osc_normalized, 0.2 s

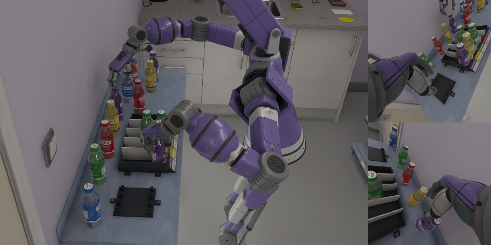R 586 -18 221, 0 2 -100, 57 82 1, 39, tips 15 20 125, 23 74 125, 7 74 125, -10 40 66. L 301 400 244, 1 0 -100, -94 35 -1, 39, tips 15 -20 125, 24 -74 126, 6 -74 125, -10 -40 66. Base. Camera 0 1376 1082, 18 -80 -58, -97 -23 3

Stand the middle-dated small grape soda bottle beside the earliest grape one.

[0.187, -0.179, -0.047, -0.007, -0.006, -0.203, 0.18, 0.000, 0.000, 0.000, 0.000, 0.000, 0.000, 0.000, 0.000, 0.000, 0.000, 0.000, 0.000, 0.000, 0.000, 0.000, 0.000, 0.000, 0.000, 0.18, 0.000, 0.000, 0.000, 0.000, 0.000, 0.000, 0.000, 0.000, 0.000, 0.000, 0.000, 0.000, 0.000, 0.000, 0.000]
